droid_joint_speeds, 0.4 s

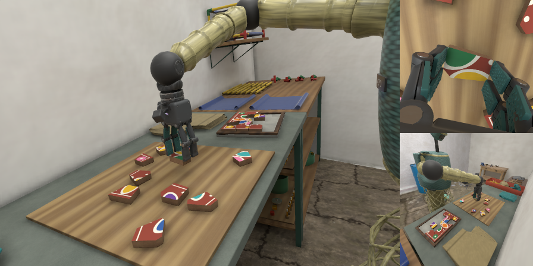R joints 103 28 69 109 96 73 10, 665 7 83, 0 0 -100, 93 -37 0, 61. Torso joints 608. Base. Camera 328 579 344, 41 -86 -31, -91 -38 -13

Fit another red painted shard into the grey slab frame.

[0.07, 0.44, -0.08, 0.26, -0.07, 0.02, 0.39, 0.55, -0.001, 0.000, 0.000, 0.000]
